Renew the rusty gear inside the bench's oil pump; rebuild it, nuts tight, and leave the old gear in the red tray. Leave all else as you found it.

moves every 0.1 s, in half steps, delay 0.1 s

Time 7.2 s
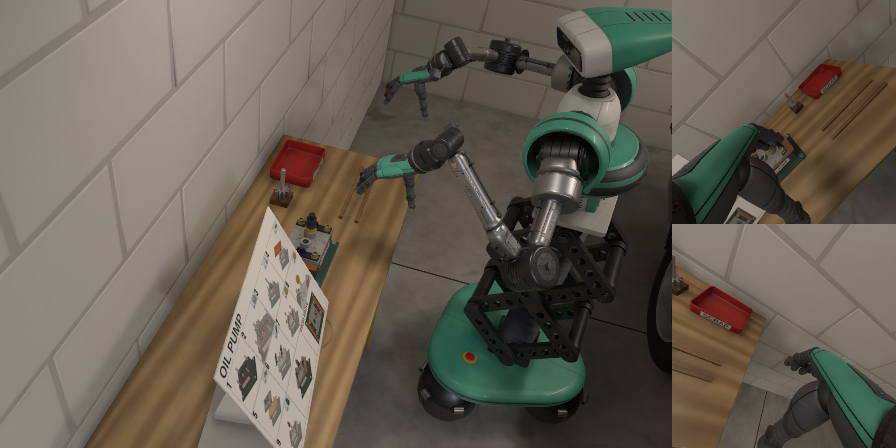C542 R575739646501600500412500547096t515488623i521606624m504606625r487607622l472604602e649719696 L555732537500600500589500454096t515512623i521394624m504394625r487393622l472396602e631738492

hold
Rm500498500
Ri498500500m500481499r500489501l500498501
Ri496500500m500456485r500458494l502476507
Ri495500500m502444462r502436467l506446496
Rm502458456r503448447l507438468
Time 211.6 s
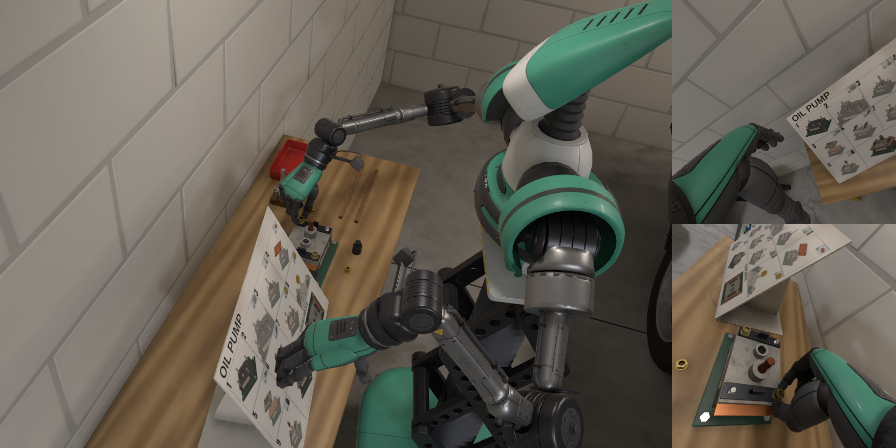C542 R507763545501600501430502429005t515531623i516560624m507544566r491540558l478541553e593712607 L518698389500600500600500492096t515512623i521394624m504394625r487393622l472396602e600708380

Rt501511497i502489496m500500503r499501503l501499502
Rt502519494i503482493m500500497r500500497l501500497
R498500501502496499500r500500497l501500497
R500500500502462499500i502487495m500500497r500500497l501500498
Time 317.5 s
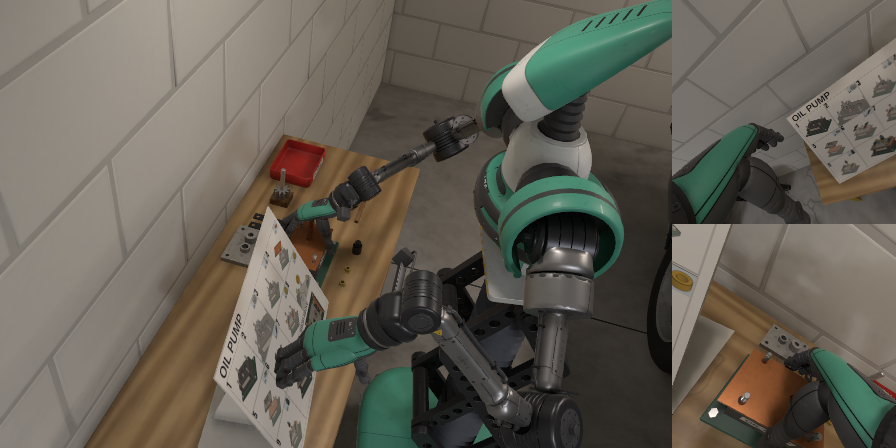C542 R512770529496599488404499527096t515488623i521605624m504606625r487607622l473604603e595728592 L518698389500600500600500492096t515512623i521394624m504394625r487393622l472396602e600708379

Ri500493501r500488500l500496502
Ri500496500m500502501r500495500l499496502
Rt500520502i499493502m500497501
Rt501539499i499483502m500491501r500496500
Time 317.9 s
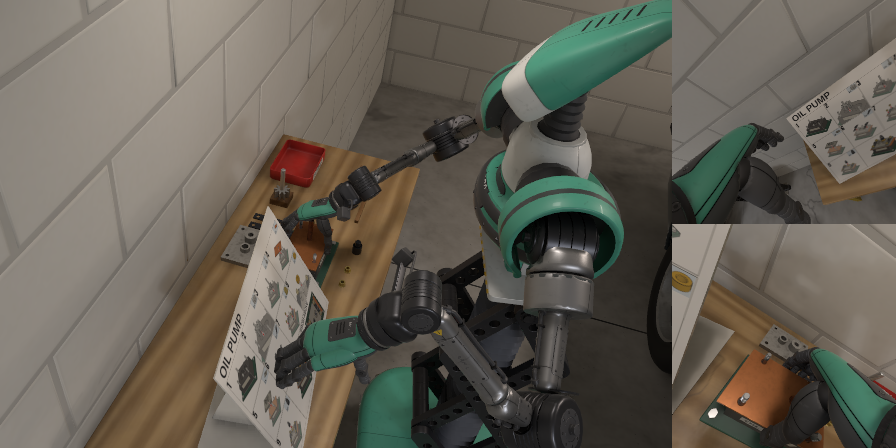C542 R512769529495599488404499526088t515495624i521598625m504599625r487597622l472596606e595728593 L518698389500600500600500492096t515512623i521394624m504394625r487393622l472396602e600708379

Rt503553493i499474501m500485499r500493501
Rt503552493i500473501m500485500l500497501
Rt503552492i500472501m500484500r501492501
hold
Rl500501500
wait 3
Rm501485499l499498501
hold
hold
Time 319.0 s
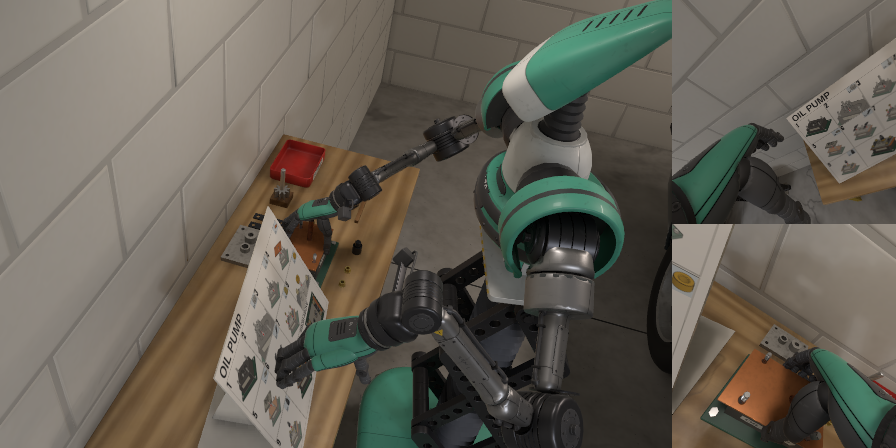C542 R512769529496599488403499526083t516499625i521597626m504597625r488597622l472594607e595727593 L518698389500600500600500492096t515512623i521394624m504394625r487393622l472396602e600708379

R498500501
R498498501
R498496501
R497494499
R497492499
R498488501
R500484500
R500484500
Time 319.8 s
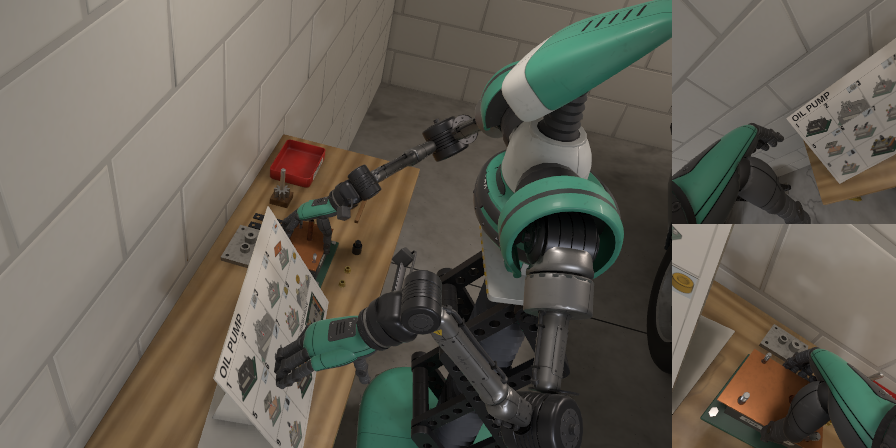C542 R512769529496599488403499526083t516499625i521597626m504597625r488597622l472594608e595727593 L518698389500600500600500492096t515512623i521394624m504394625r487393622l472396602e600708379

hold
R500494500500500500500
R500496500
hold
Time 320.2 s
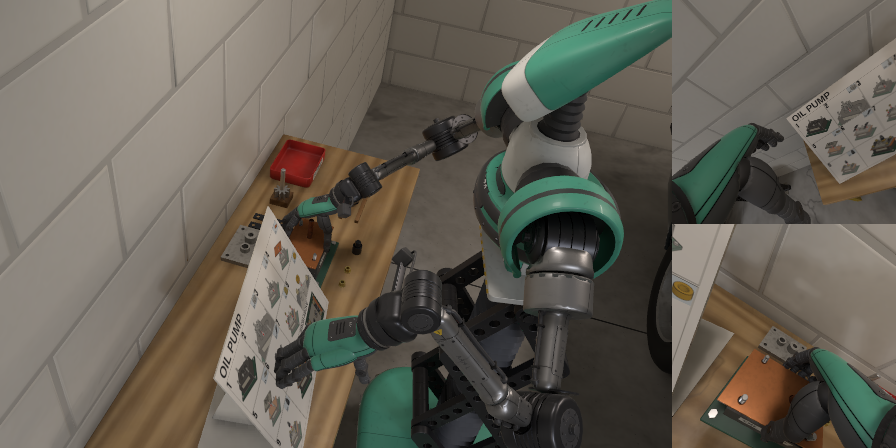C542 R512767529496599488404499526083t516499625i521597626m504597625r488597622l472593608e594727593 L518698389500600500600500492096t515512623i521394624m504394625r487393622l472396602e600708379

R500492500
R500486500
R500474500e491490504
R500460500
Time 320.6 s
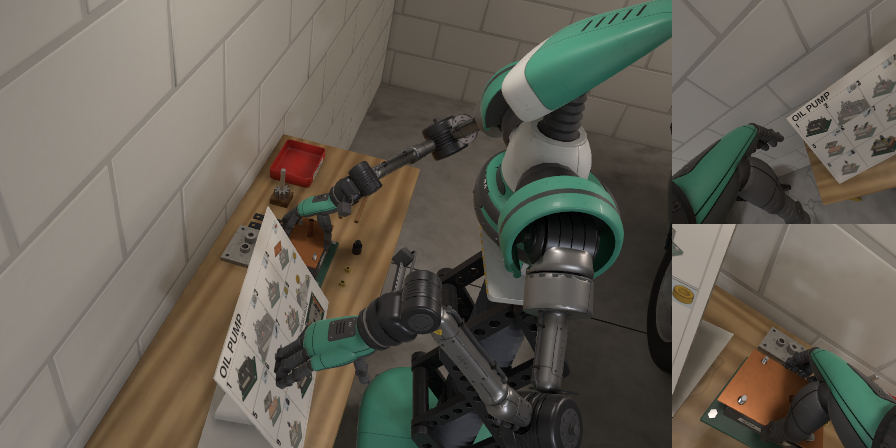C542 R512766529496599488404499526083t516499625i521597626m504597625r488597622l472593608e594727593 L518698389500600500600500492096t515512623i521394624m504394625r487393622l472396602e600708379

R500452500
R500452500
R500454500
R500454500
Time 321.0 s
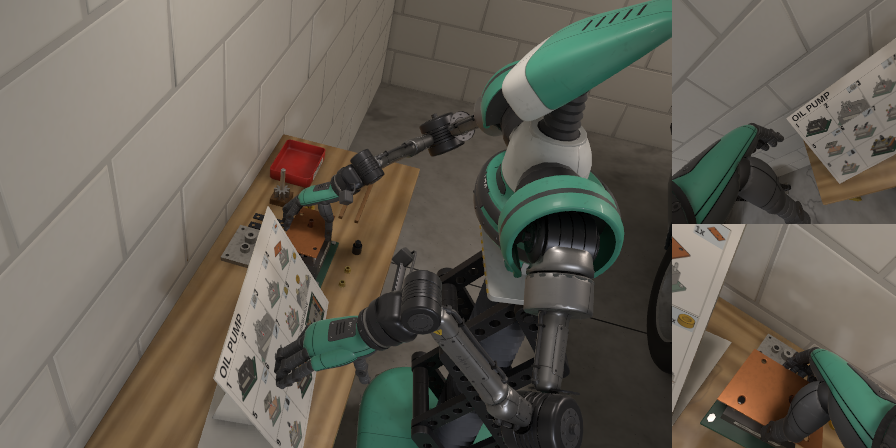C542 R512757529496599488404499526083t516499625i521597626m504597625r488597622l472593608e592725594 L518698389500600500600500492096t515512623i521394624m504394625r487393622l472396602e600708379

R508456512
R523462535500504500500
R539472560500506500500
R551480582500508500500e557462570
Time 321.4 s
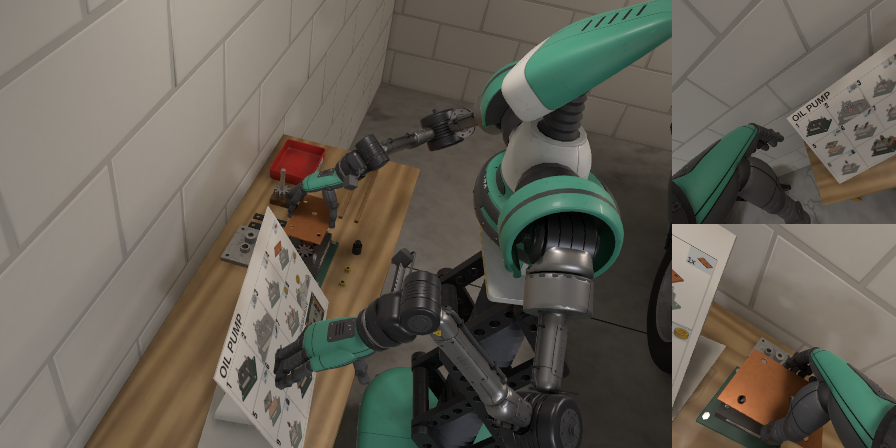C542 R515749534495599488404499528083t516499625i521597626m504597625r488597622l472593608e592723596 L518698389500600500600500492096t515512623i521394624m504394625r487393622l472396602e600708379

R557490592500508500500e573450579
R558504593502510499500e582438578
R553524585502508499500e581432566
R547548576500508500500e574428555
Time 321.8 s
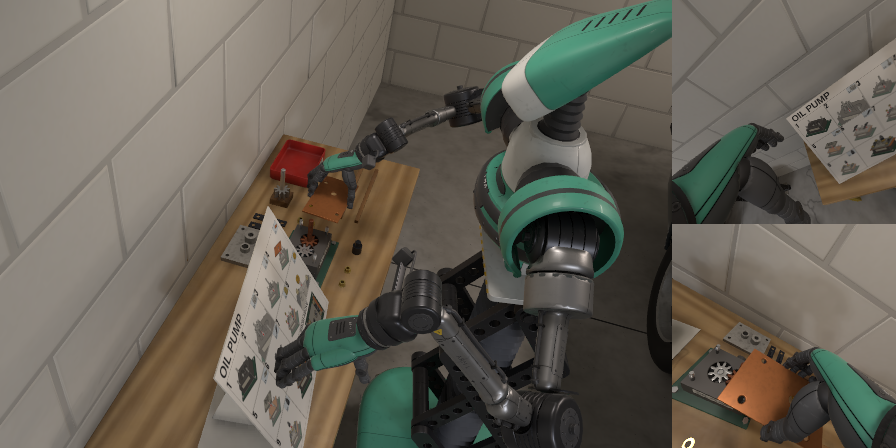C542 R526749552495599489406499534083t516499625i521597626m504597625r488597622l472593608e606714611 L518697389500600500600500492096t515512623i521394624m504394625r487393622l472396602e600708379

R544566571500508500500e564430544
R543574570502508499500e552432535
R541572571503506501500e537430528
R543572570501506502500
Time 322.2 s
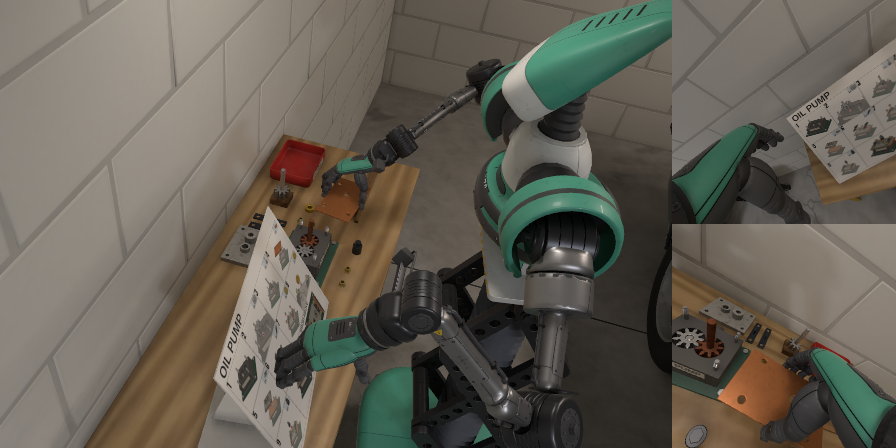C542 R535763566494599489408499538083t516499625i521597626m504597625r488597622l472593608e620699620 L518698389500600500600500492096t515512623i521394624m504394625r487393622l472396602e600708379

R538566559500506500500
R525558539
R512546518
R503528505
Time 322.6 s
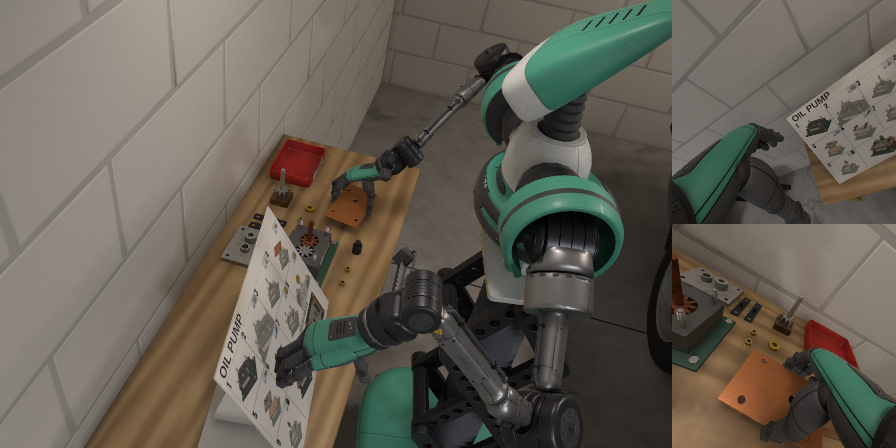C542 R541776577494599489409499541083t516499625i521597626m504597625r488597622l472593608e624690623 L518698389500600500600500492096t515512623i521394624m504394625r487393622l472396602e600708379

R500512500
hold
R500500500t500527500i500486502m500492500r500496501
Rt500499500i500499500m500499500r500499500
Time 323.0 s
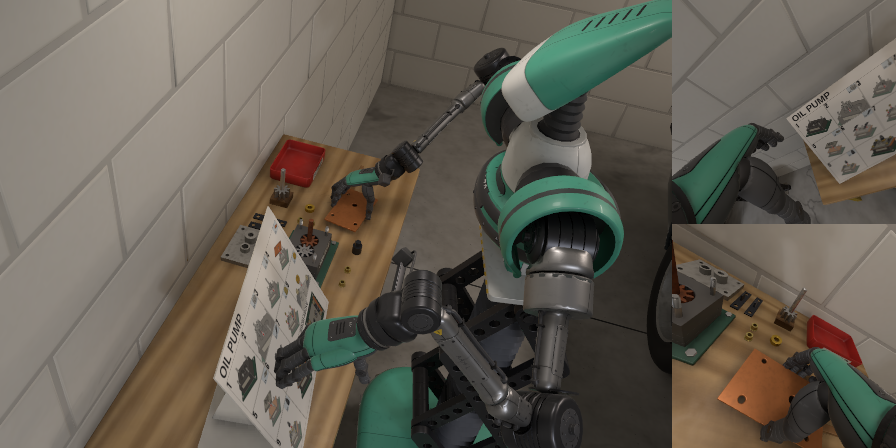C542 R542779577494599489409498541083t516499625i521597626m504597625r488597622l472593608e625693623 L518698389500600500600500492096t515512623i521394624m504394625r487393622l472396602e600708379

Ri500501500m500501500r500501500l500501500
Rt500499500i500501500m500502500r500502500l500502499
Rt500500501i500502500m500503500r500503500l500503499
Rt500499500i500503500m500503500r500503500l500504498
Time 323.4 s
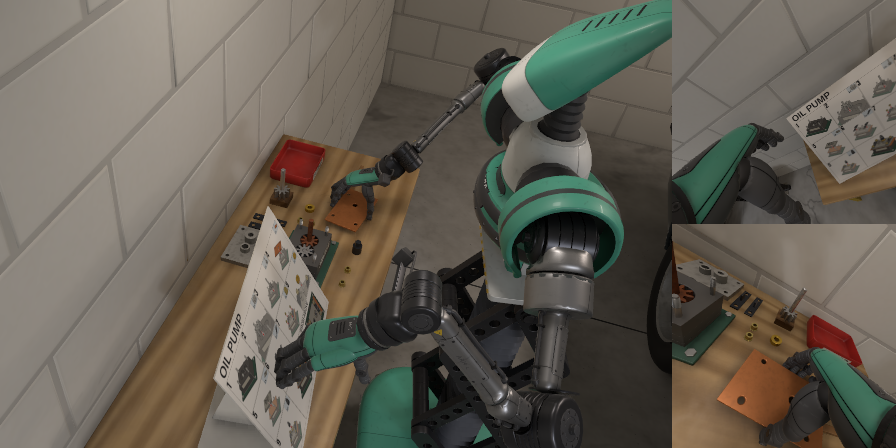C542 R542779577494599489409498541089t516495624i521599626m504599625r488599622l472593608e625693623 L518698389500600500600500492096t515512623i521394624m504394625r487393622l472396602e600708379

Rt500493499i500505499m500507500r500507500l499510495
Rt499493498i500504499l500510495
Ri500503499m500504500
hold
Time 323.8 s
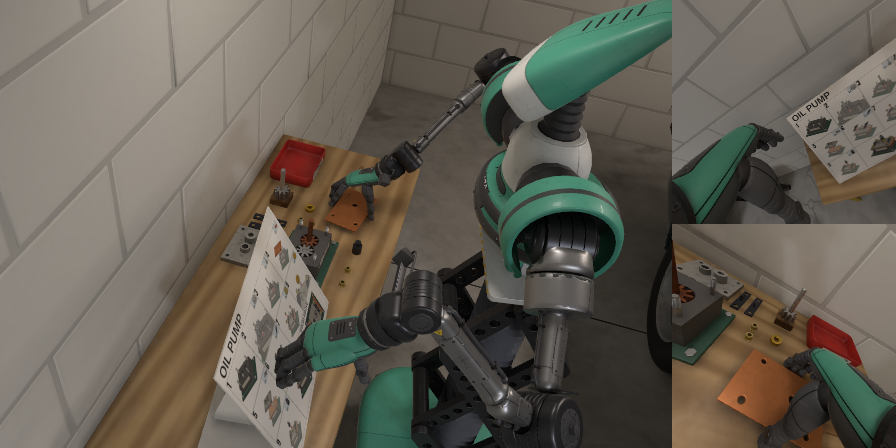C542 R542779577494599489409498541096t516489623i521604625m504606625r487606622l472601604e625693623 L518698389500600500600500492096t515512623i521394624m504394625r487393622l472396602e600708379

hold
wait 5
R500484500
R500468500
R500466500
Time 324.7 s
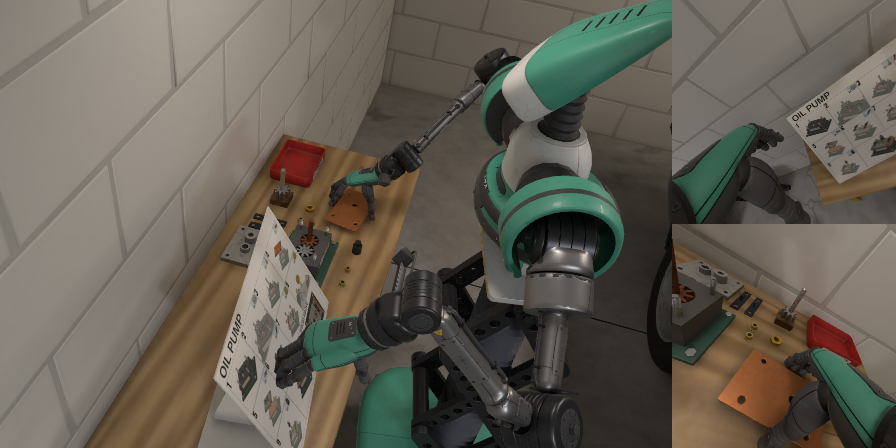C542 R542778577494599489409498541096t515488623i522605624m504606625r487607622l472604602e625693623 L518698389500600500600500492096t515512623i521394624m504394625r487393622l472396602e600708379

R500476500
R500486500
hold
hold
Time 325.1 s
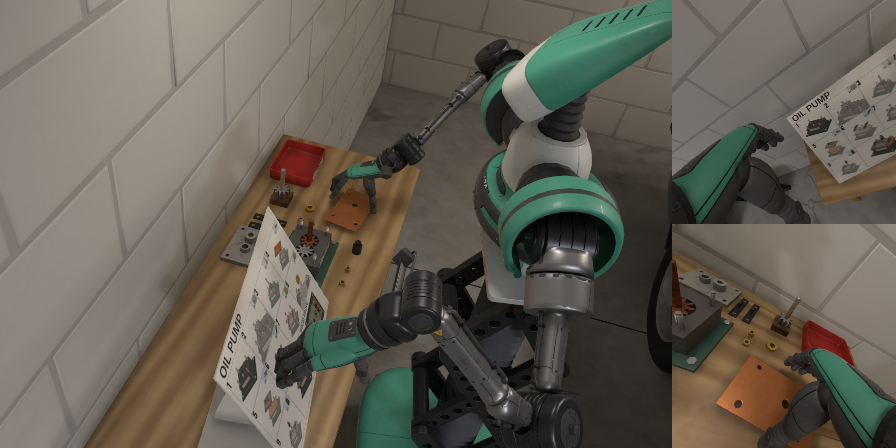C542 R542773577494599489409498541096t515488623i522605624m504606625r487607622l472604602e624688624 L518698389500600500600500492096t515512623i521394624m504394625r487393622l472396602e600708379

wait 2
Rr500492501l500499501
Ri501500500m501500500r500462496l501480507
Ri502500500m502500500r502437470l505449499
Rr502446450l507437472
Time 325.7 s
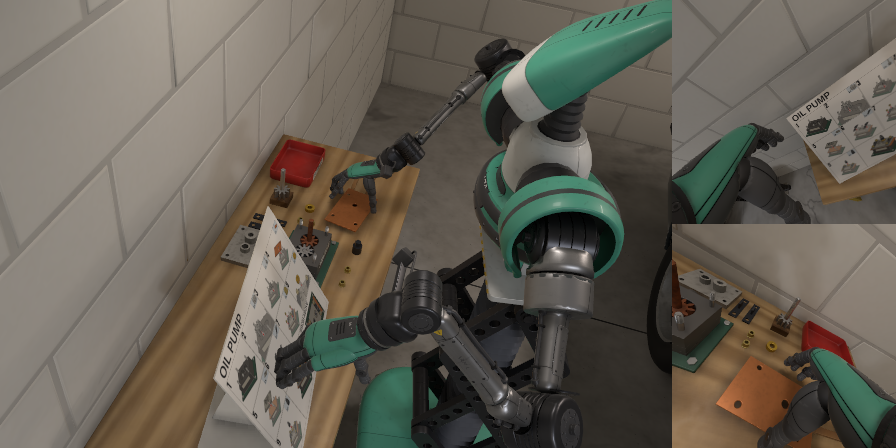C542 R542773577494599489409498541096t515488623i522605624m505606625r487582621l473592607e624688624 L518698389500600500600500492096t515512623i521394624m504394625r487393622l472396602e600708379

Rr502473454l505458453
Rr501495475l502485461
Rl500501481
Rl500501494
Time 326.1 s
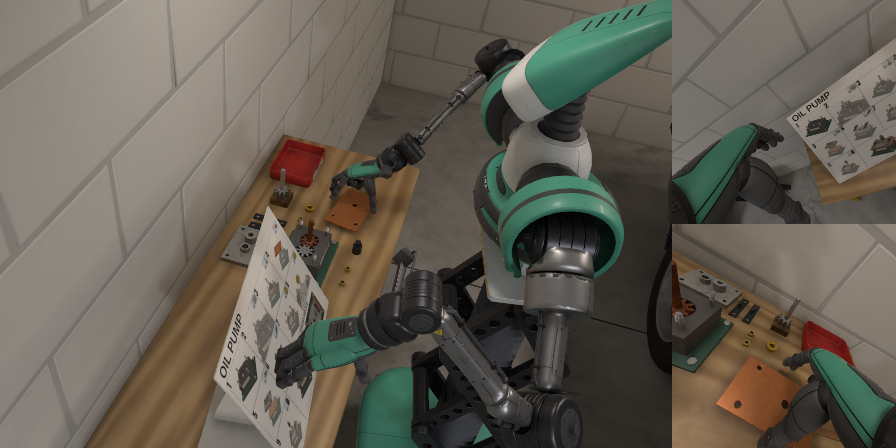C542 R542773577494599489409498541096t515488623i523604625m506606625r490540571l478538564e624688624 L518698389500600500600500492096t515512623i521394624m504394625r487393622l472396602e600708379

Rr500500498
R498496497t500509501i500497500m500496500r500500496
R490482485501492502500t500514501i500491500m500491500l501500499
R479468468504480502500t500516501i500490500m500488500
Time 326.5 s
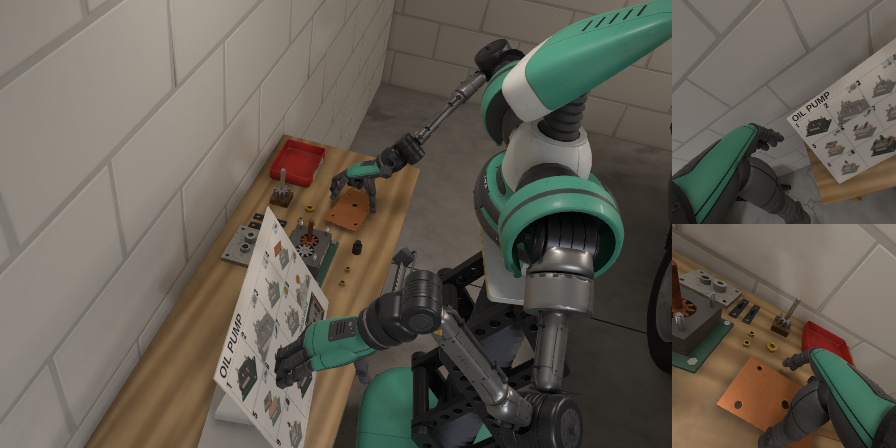C542 R541773576494599489409498541095t515493624i523600626m506604625r490540567l478539560e624688624 L518698389500600500600500492096t515512623i521394624m504394625r487393622l472396602e600708379

R464458445506466501500t500513500m500488500
R452456426509454499500t500514500i501492499m500488500
R445452416509448499500t500514500i501489500m500488500
R444452415509446499500t500514500i500488500m500488500
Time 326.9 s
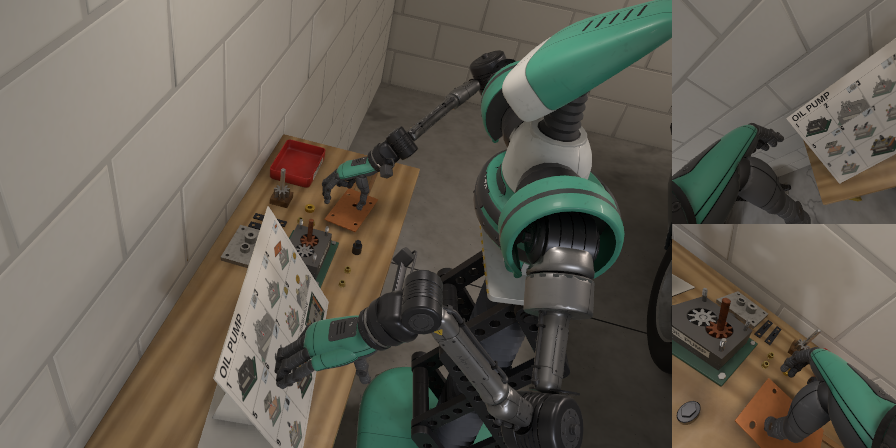C542 R534764565496600493401497516063t515511624i524589625m506589625r490540566l479539559e621695622 L518698389500600500600500492096t515512623i521394624m504394625r487393622l472396602e600708379

R444452415507446500500t500510500i500488500m500488500
R446452413507446500500t500502500i500488500m500488500
R444456415507446500500t500501500i500495500m500495500
R448462420506448498500t500502500i500495500m500495500
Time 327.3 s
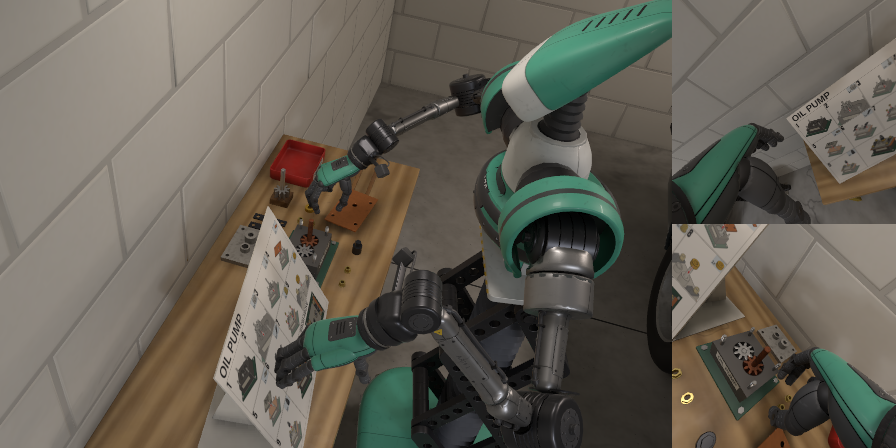C542 R522755547498600497402498478038t515521624i524574626m506574625r490540566l479539559e609708615 L518698389500600500600500492096t515512623i521394624m504394625r487393622l472396602e600708379

R456470433506456498500
R470482450504468499500t500505499i500495499m500496499
R484496472502482499500t501519495i499489498m500489497r500500498l500500498
R493506490t500499500i500501500m501500500r500500499l500500499
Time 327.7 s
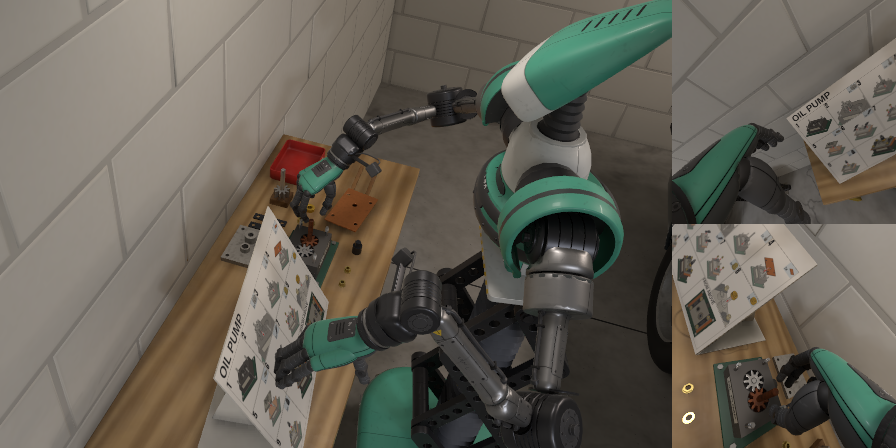C542 R514750535500600501412501452030t515525624i524569625m506570625r490540566l479539559e594713607 L518698389500600500600500492096t515512623i521394624m504394625r487393622l472396602e600708379

Rt500495501i500503501m500502501r500501500l500500501
hold
Rr500500501l500500501
Rm500501500
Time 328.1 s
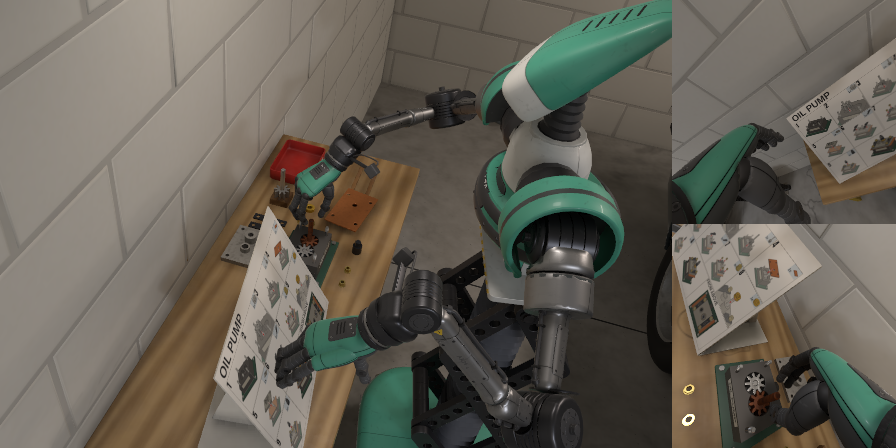C542 R514751534501600501413501451032t515523624i524570626m506570625r490540566l479539560e593713606 L518698389500600500600500492096t515512623i521394624m504394625r487393622l472396602e600708379

R500504500
R501514502
R501522502
R501524502
R500520500
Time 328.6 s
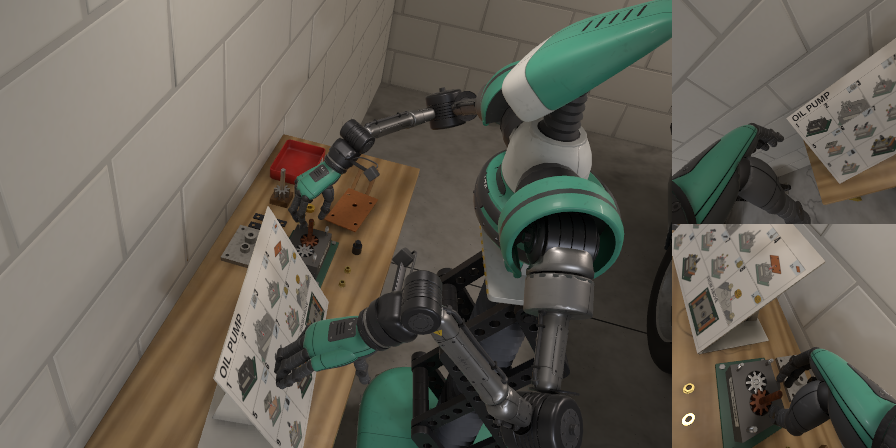C542 R514753535501600501413501451032t515523624i524570626m506570625r490540566l478539560e594714606 L518698389500600500600500492096t515512623i521394624m504394625r487393622l472396602e600708379

R500514500
R500510500
hold
hold
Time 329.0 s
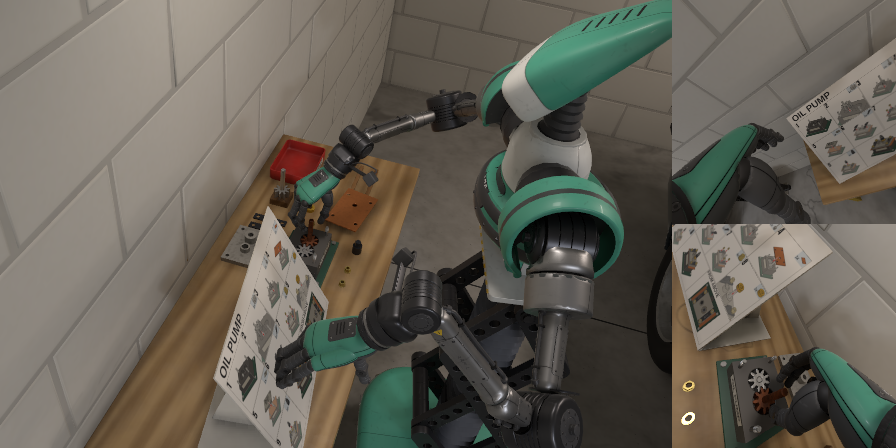C542 R514757535501600501413501451032t515523624i524570626m506570625r490540566l478539560e594715605 L518698389500600500600500492096t515512623i521394624m504394625r487393622l472396602e600708379

Rt500501500i500498500m500499500
Rt500505500i500494500m500495500
hold
Ri500494500m500495500
Rt500503500i500494500m500495500
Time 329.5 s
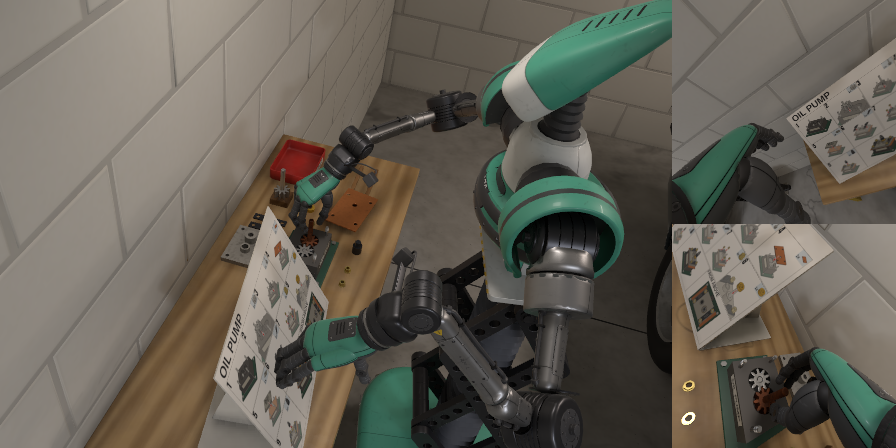C542 R514757534501600501413501451025t515526624i524565626m506567625r490540566l478539560e594715605 L518698389500600500600500492096t515512623i521394624m504394625r487393622l472396602e600708379

Rt500503500i500494500m500495500
Rt500504500i500494500m500495500
Rt500504500i500494500m500495500
Rt500504500i500494500m500495500
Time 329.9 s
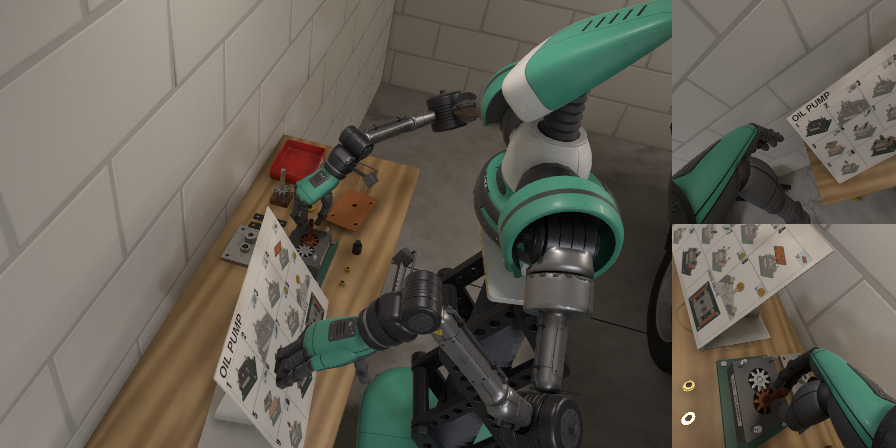C542 R514757535501600501413501451015t515530624i524559626m506561625r490540566l478539560e594715605 L518698389500600500600500492096t515512623i521394624m504394625r487393622l472396602e600708379

Rt500504500i500493499m500495500
Rt499504500i500498499m500495500
Rt499504500m500495500
Rt500503499i499497499m500499499
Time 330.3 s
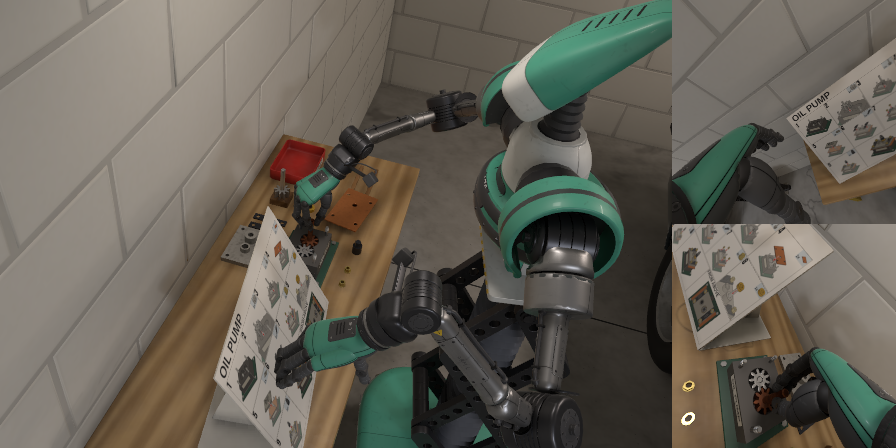C542 R514757534501600501413501451005t515534624i524553626m506555626r490540566l478539560e594715605 L518698389500600500600500492096t515512623i521394624m504394625r487393622l472396602e600708379

Rt501506498i499494499m500497498r500500497l500500498
Rl501500497
R500496500t500507498m500496498r500500497
R500488500r500500497l501501497
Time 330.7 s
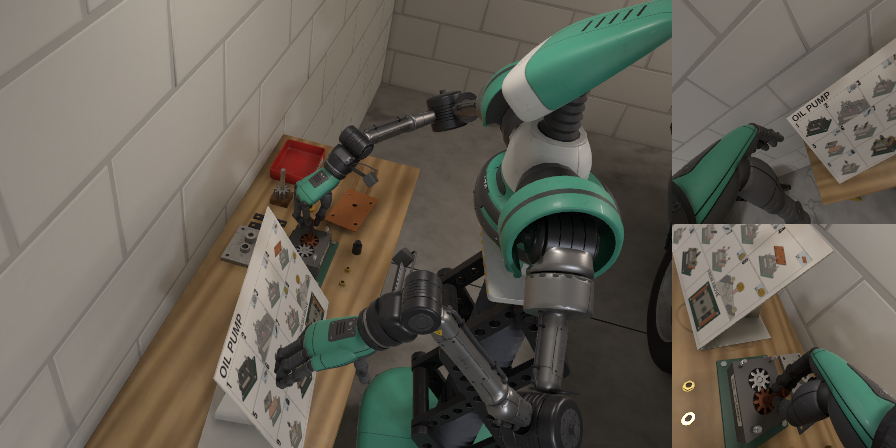C542 R514757534501600501413501451004t515535624i524552626m506555626r490540564l478539558e594715605 L518698389500600500600500492096t515512623i521394624m504394625r487393622l472396602e600708379

R500476500r500500497
R500466500t501507498m499495498r500500497l500500498
R500460500r500500497l500500498e491484508
R500460500r500501498l500500498
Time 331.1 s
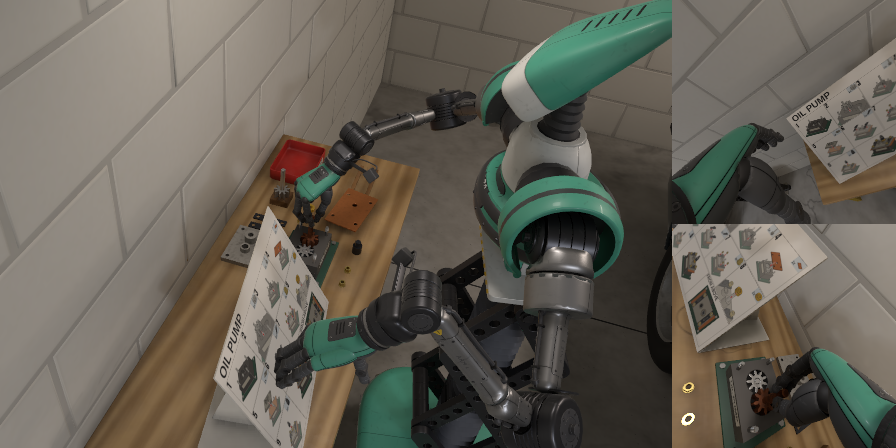C542 R514753535501600501413501451003t515535624i524551626m506555626r490540561l479540555e594714606 L518698389500600500600500492096t515512623i521394624m504394625r487393622l472396602e600708379

R500468500t502508498i498495498r500501498l500501498
R502478499t502509497m500496498
R502488499r500501498l500501498
R500494500
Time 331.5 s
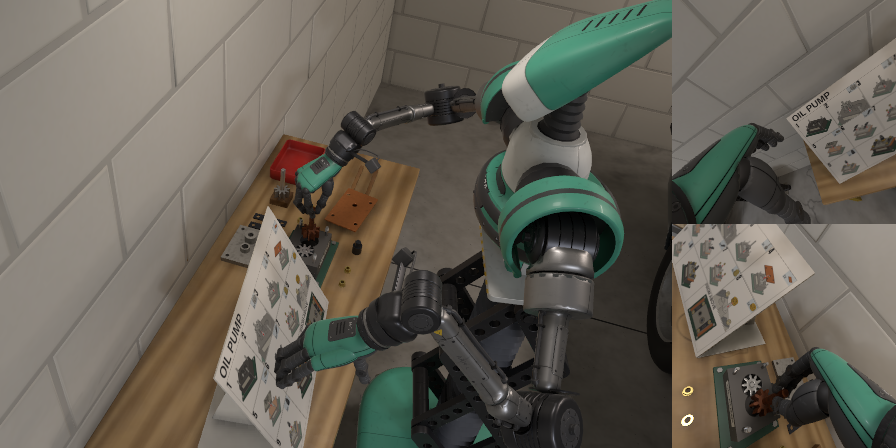C542 R514747534501600501413501451003t515535624i524551626m506554625r490541558l478541553e592712607 L518698389500600500600500492096t515512623i521394624m504394625r487393622l472396602e600708379

Rl500501499
Rr499501499
hold
R501488504
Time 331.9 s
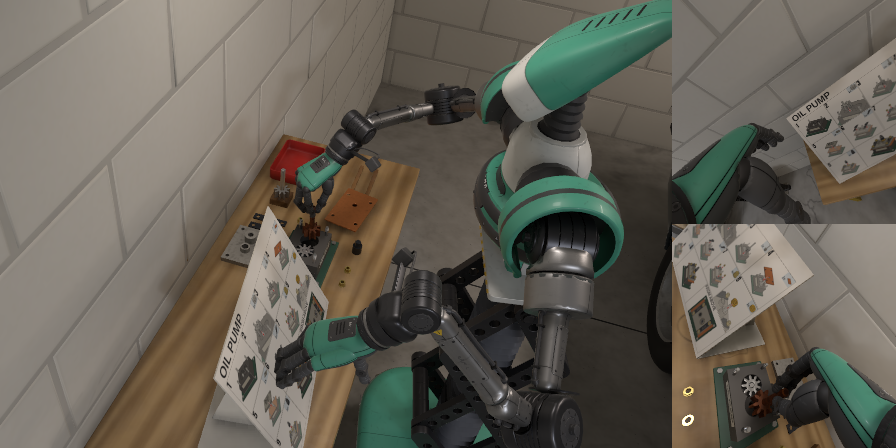C542 R513747534501600501413501451003t515535624i524552626m506554625r490541557l478542551e592712607 L518698389500600500600500492096t515512623i521394624m504394625r487393622l472396602e600708379

R499476513
R497464528
R496462548
R492472572
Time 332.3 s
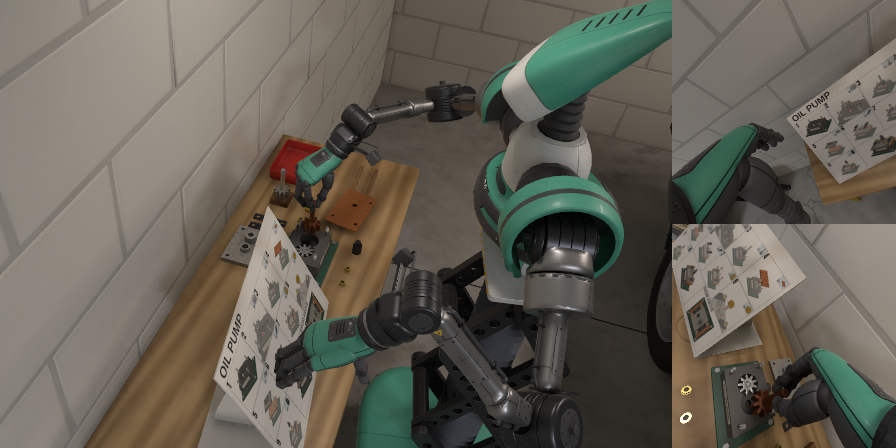C542 R513743537500600501413501451003t515535624i524552626m506554625r490542556l478542551e592710608 L518698389500600500600500492096t515512623i521394624m504394625r487393622l472396602e600708379

R491488592498500501500
R488500603
R489506607
R489510608
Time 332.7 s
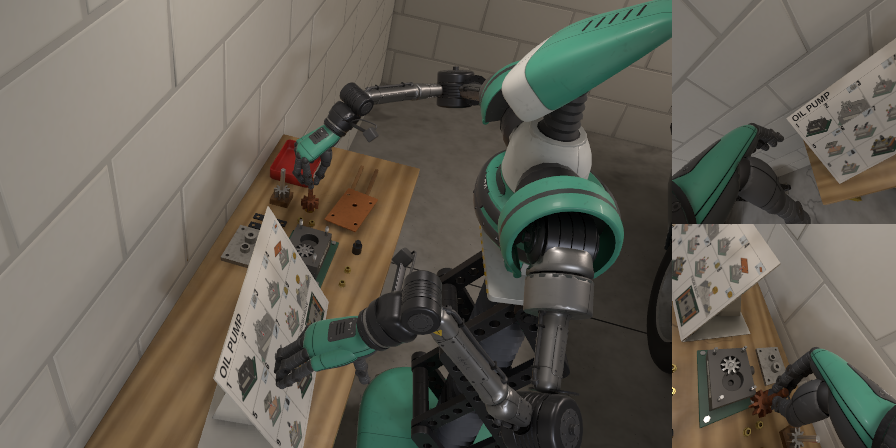C542 R511740554500600500413500451003t515535624i524552626m506554625r490542556l478542551e600703615 L518698389500600500600500492096t515512623i521394624m504394625r487393622l472396602e600708379

R489510607
R488510606498500501500
R488510606
R487510609
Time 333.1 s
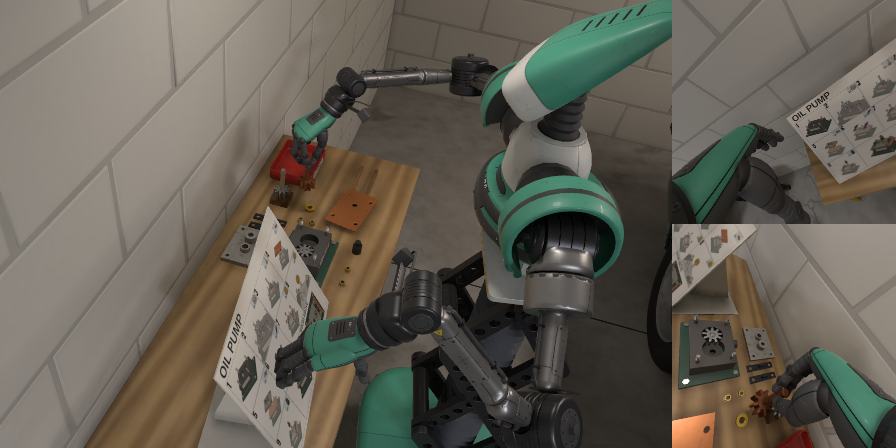C542 R509742576500600499413500451002t515535624i524552626m506554625r490542556l478542551e607696620 L518698389500600500600500492096t515512623i521394624m504394625r487393622l472396602e600708379

R487510609501500502500
R488510606
R488512606
R489508600498500501500
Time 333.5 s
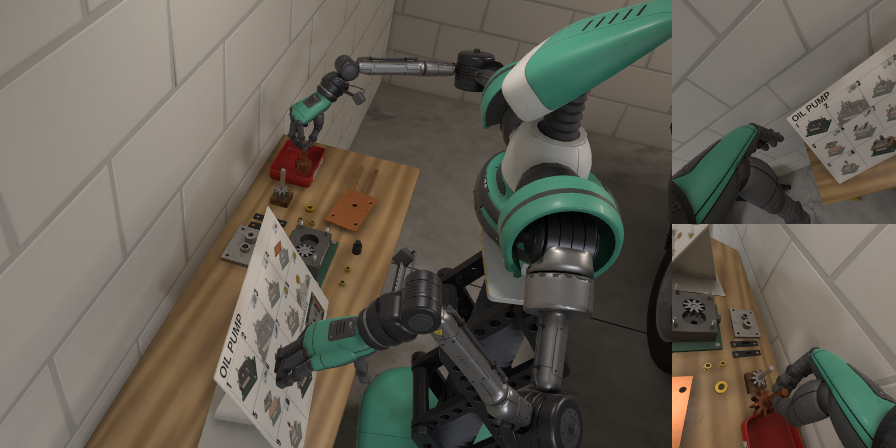C542 R506745598499600499413499451002t515535624i524552626m506554625r490542556l478542551e609694622 L518698389500600500600500492096t515512623i521394624m504394625r487393622l472396602e600708379

R490508590e488502496
R493508574
R494508557
R496510534501500502500
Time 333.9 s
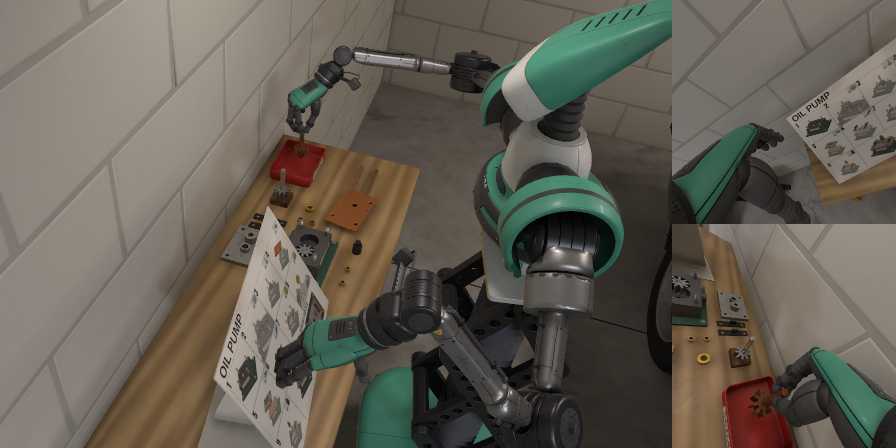C542 R504747617499600498413498451002t515535624i524552626m506554625r490542556l478542551e607694621 L518698389500600500600500492096t515512623i521394624m504394625r487393622l472396602e600708379

R498510516
R501506504
hold
R500500500
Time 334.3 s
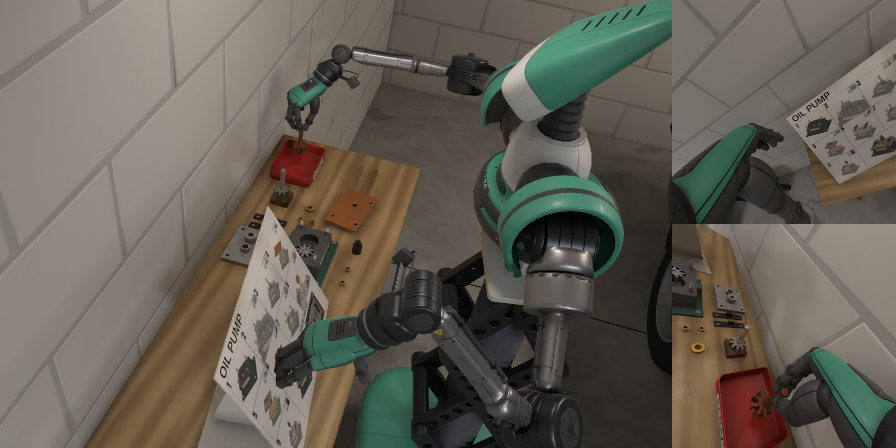C542 R504749622498600498413498451002t515535624i524552626m506554625r490542556l478542551e605696620 L518698389500600500600500492096t515512623i521394624m504394625r487393622l472396602e600708379

hold
hold
R501506497
R502518499
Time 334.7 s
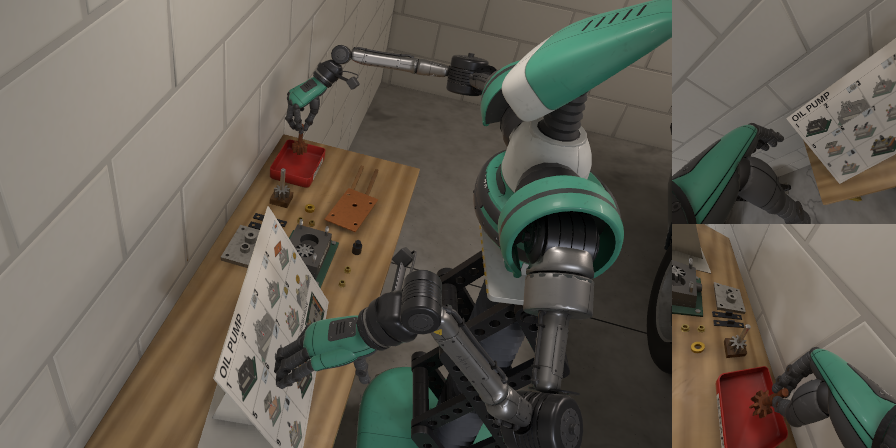C542 R504749622498600498413498451002t515535624i524552626m506554625r490542556l478542551e605696620 L518698389500600500600500492096t515512623i521394624m504394625r487393622l472396602e600708379

R502530499498500501500
R500534500
R500532500497500499500t500509498r500501499
R500530500497500499500
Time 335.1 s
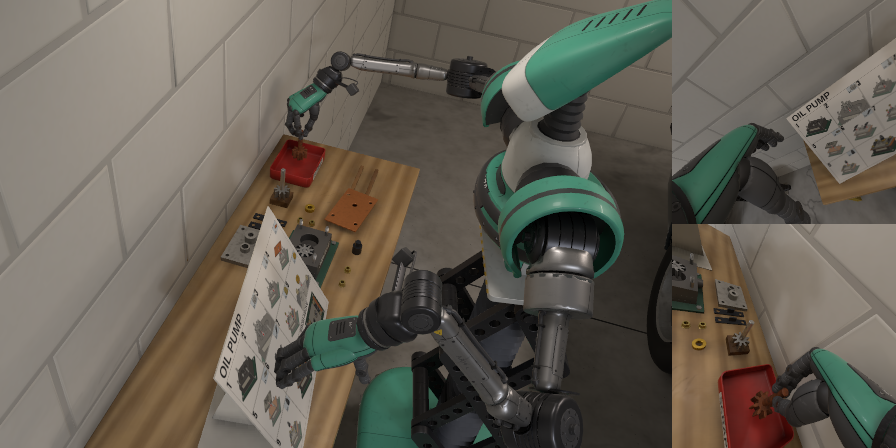C542 R504755622498600497413497451002t516535624i524552626m506554625r490542556l478542551e605698619 L518698389500600500600500492096t515512623i521394624m504394625r487393622l472396602e600708379

R500524500
R500516500
R500508500
R502504499t501508498
